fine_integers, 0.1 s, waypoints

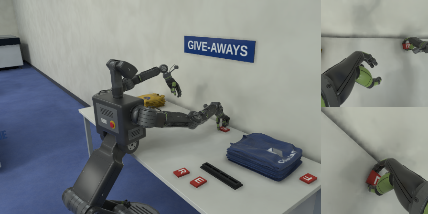R 734 -264 14, -1 1 -100, 100 -7 -1, 45, tips 15 19 124, 23 79 125, 7 78 125, -10 42 56, -22 42 51. L 610 53 239, -36 -54 -76, -88 -7 47, 39, tips 15 -20 124, 24 -74 125, 6 -74 125, -10 -40 66, -22 -39 59. Base. Camera -845 -1187 828, 67 66 -34, 69 -72 -3
73384,-26435,1449,-22847,-21368,-20,4484,1521,1869,12422,2350,7900,12519,659,7805,12472,-1037,4204,5604,-2195,4175,5099,60956,5304,23900,19007,-15219,723,3911,1533,-1996,12410,2411,-7383,12501,634,-7433,12511,-984,-4011,6580,-2154,-3895,5949,0,0,0

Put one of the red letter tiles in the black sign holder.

73154,-26293,3088,-22889,-21217,72,2993,1720,3907,12002,2239,6663,12334,630,6810,12265,-972,4086,5700,-2157,4173,5091,60967,5299,23895,18989,-15389,753,3933,1546,-1962,12415,2418,-7402,12504,631,-7452,12517,-986,-4013,6589,-2132,-3896,5958,34,9,-2
